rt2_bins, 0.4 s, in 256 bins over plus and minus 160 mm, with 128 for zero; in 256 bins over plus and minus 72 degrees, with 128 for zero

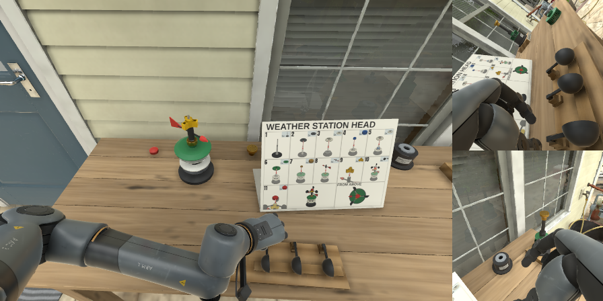R 495 -554 1162, 46 33 -82, 46 -88 -10, 31, tips 17 14 124, 26 78 125, 6 43 75, -13 40 66. L 390 -85 843, 38 -7 -92, -40 89 -23, 10, tips 17 -28 124, 25 -65 125, 6 -44 75, -13 -40 67. Base. Head 5 44. Camera 132 6 1403, 72 6 -69, 8 -100 0

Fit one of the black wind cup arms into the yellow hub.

0 128 128 128 128 128 128 173 128 128 128 128 128 128 128 128 128 128 128 128 123 128 119 127 129 128 232 129 126 128 128 130 128 128 128 128 128 128 128 128 128 128 128 128
